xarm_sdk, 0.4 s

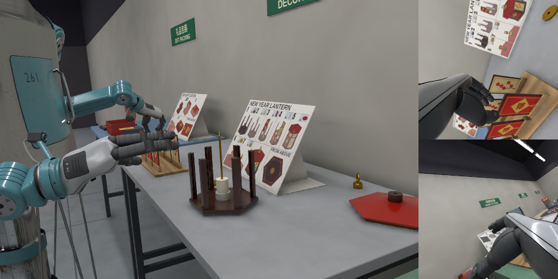R 380 -224 265, 78 61 -13, 60 -68 43, 96, tips 15 -12 123, 21 106 124, 4 106 125. L 276 561 177, -14 53 -84, -92 -38 -9, 21, tips 15 -29 124, 21 -64 126, 4 -65 125. Base. Camera 465 -773 385, 2 98 -19, 100 -4 -7
right.set_servo_cartesian([379.6, -223.7, 264.8, 106.7, -63.6, 113.1])
right.set_gripper_position(850)
right.move_thumb(15.0, -12.0, 123.1)
right.move_index(21.2, 105.6, 124.3)
right.move_middle(4.0, 106.3, 125.3)
left.set_servo_cartesian([275.9, 560.7, 176.5, -174.0, 32.9, -64.5])
left.set_gripper_position(186)
left.move_thumb(15.3, -28.9, 124.5)
left.move_index(21.2, -64.5, 125.7)
left.move_middle(3.9, -65.1, 124.9)
base.move(0.0, 0.0, 0.0)

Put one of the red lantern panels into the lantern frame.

left.set_servo_cartesian([277.0, 559.4, 150.8, -174.0, 32.9, -64.5])
left.set_gripper_position(135)
left.move_thumb(15.3, -31.2, 124.5)
left.move_index(21.2, -61.0, 125.8)
left.move_middle(3.9, -64.1, 124.9)
base.move(0.3, -0.2, 0.0)
